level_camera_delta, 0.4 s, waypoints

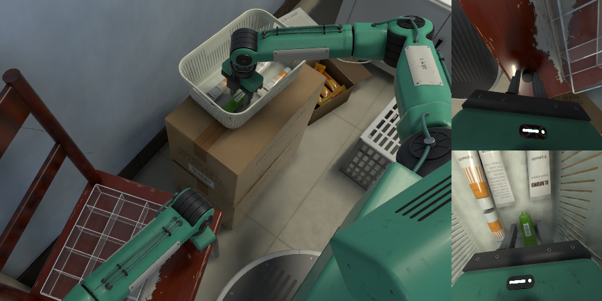R 74 1009 694, 1 100 0, 73 -1 -69, 43. L -45 1052 294, -1 100 0, -62 -1 79, 25. Camera 1532, 3 89 46, 100 -3 0

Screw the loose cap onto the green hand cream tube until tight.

R499501501 L500500500500500500490
